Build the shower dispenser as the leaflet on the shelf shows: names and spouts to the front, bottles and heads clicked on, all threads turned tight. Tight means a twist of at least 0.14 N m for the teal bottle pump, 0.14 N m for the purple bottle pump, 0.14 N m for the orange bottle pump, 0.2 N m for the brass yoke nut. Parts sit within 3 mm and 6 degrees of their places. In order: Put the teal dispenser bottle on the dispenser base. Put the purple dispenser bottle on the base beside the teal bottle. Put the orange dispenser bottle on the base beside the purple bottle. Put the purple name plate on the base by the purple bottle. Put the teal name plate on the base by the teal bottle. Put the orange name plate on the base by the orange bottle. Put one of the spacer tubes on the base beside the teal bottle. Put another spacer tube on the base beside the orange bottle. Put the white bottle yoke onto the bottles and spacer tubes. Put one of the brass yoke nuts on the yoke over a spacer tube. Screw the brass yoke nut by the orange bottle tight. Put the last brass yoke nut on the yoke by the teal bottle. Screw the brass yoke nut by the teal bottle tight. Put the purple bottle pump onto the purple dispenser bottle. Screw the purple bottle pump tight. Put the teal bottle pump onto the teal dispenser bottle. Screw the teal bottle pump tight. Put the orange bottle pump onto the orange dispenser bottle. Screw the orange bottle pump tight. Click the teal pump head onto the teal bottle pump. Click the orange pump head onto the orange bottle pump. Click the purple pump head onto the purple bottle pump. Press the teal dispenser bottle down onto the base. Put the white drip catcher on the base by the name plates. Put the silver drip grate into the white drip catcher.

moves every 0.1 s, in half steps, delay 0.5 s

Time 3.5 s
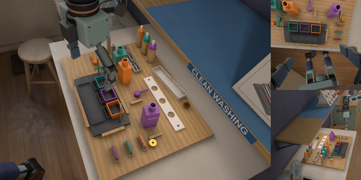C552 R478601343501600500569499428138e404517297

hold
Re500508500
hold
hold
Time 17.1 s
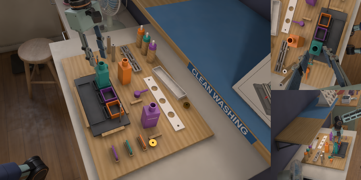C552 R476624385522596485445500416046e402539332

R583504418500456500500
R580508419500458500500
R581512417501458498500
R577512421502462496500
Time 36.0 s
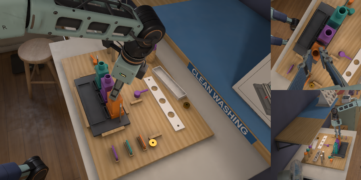C552 R494632351477597509533499594022e437540305

R498542499
hold
hold
R500536500
R500526500
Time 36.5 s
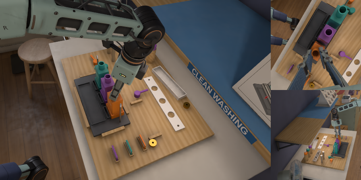C552 R494633351477597509533499594022e437540305

R500518500
R498510499
R498506499
R500504500
R500502500500500500500
hold
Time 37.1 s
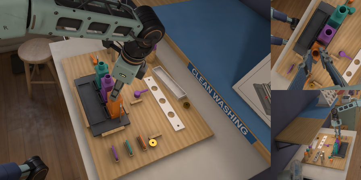C552 R494633351477597508533500594022e437540305

hold
R500500500500500500540
R500500500500500500540
R500502500500500500540
R500502500500500500532
hold
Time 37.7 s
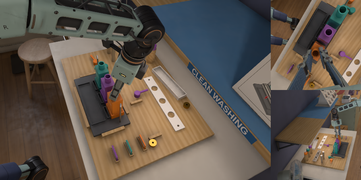C552 R494633351477597508533500594022e437539305

R500500500
R501492498
R505480498
R508466497500502500500
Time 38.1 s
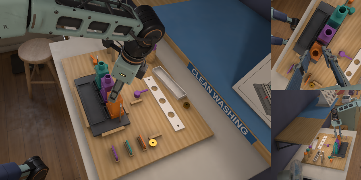C552 R494633351477597508533500594062e437539305

R510458494500504500500
R509458485496518500500
R505468471488540501500
R502480463485558499500
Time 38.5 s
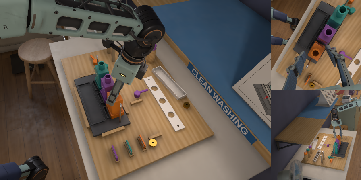C552 R494631351477597508533500594066e436539305

R497492459483568499500
R495502455481574498500
R497510454481576498500
R498518453484576497500
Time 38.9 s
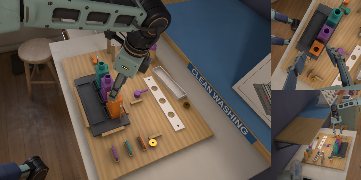C552 R496623349478597508543502590066e434538303

R497524454486576498500
R495530454486576498500
R497536454486578496500
R497542454489578495500
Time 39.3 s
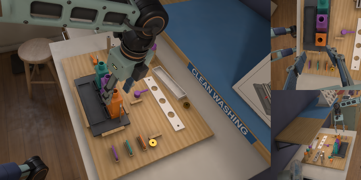C552 R495621339483598506583511555066e428534301

R497544454489576495500
R498548453489578495500
R497548454492576494500
R496548456494574495500
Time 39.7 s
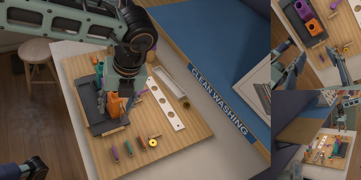C552 R495628328490599504599511492066e423531300

R495546458494572493500
R497538465496558494500
R499524475497540496500
R500512487498524499500
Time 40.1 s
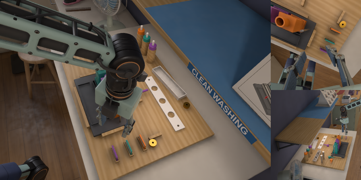C552 R494639318495600502578504438066e420530299

R500506496
hold
R500500500
hold
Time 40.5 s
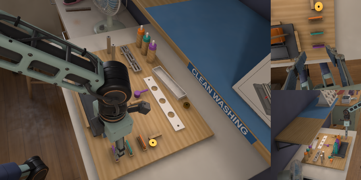C552 R493646311500600500547500412066e420530299

R502508501
R502522501499498497500
R503534499
R500536500
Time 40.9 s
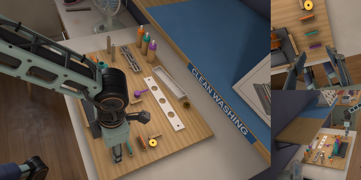C552 R493647310500600500541500409066e420530299

R502526501
R500512500
hold
hold
hold
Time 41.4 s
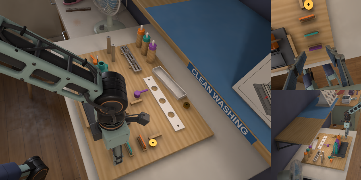C552 R494654310501600499542499409066e423532301

R500500500500500500468
hold
hold
hold
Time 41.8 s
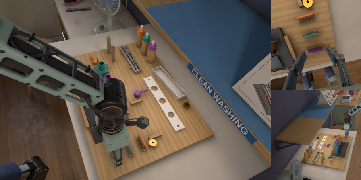C552 R494655310501600499542499409066e424532301

hold
hold
hold
hold
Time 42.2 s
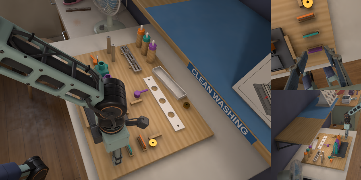C552 R494655310501600499542499409044e424532301

R500492500
R500480500
R499468506
R496464518
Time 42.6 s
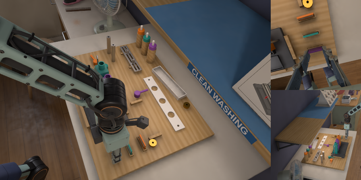C552 R494655310501600499542499409042e424532301

R487466542
R476476575
R468484600
R464492614
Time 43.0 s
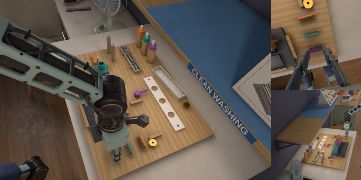C552 R494651310501600499542499409042e422531300

R462496619
R462502619
R464504614
R467510602
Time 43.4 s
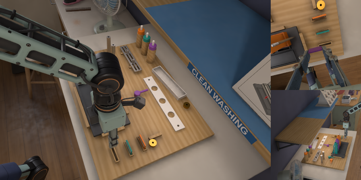C552 R488645328501600499541498409042e417530302

R472510582
R481508555
R491504529
R498502510
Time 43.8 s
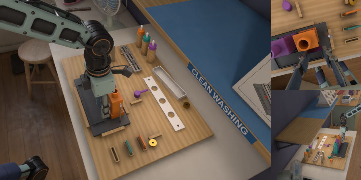C552 R481646350501600499541498409042e416532310

hold
hold
R500500500
R500504500
